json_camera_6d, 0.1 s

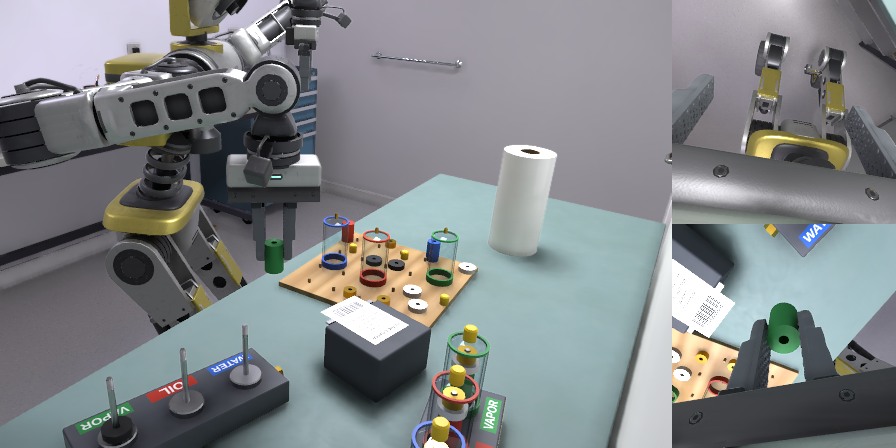R -80 33 700, -4 92 40, -99 2 -15, 24. L -70 -326 1231, -5 92 39, 0 39 -92, 110. Base. Camera 476, 5 -92 -39
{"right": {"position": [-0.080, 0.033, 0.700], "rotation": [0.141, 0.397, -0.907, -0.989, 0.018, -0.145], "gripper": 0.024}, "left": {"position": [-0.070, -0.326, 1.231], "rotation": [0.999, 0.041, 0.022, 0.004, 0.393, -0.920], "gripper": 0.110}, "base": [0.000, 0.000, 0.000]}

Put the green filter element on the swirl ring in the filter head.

{"right": {"position": [-0.111, 0.047, 0.660], "rotation": [0.149, 0.397, -0.906, -0.988, 0.021, -0.154], "gripper": 0.016}, "left": {"position": [-0.070, -0.326, 1.231], "rotation": [0.999, 0.040, 0.022, 0.004, 0.393, -0.919], "gripper": 0.110}, "base": [0.000, 0.000, 0.000]}
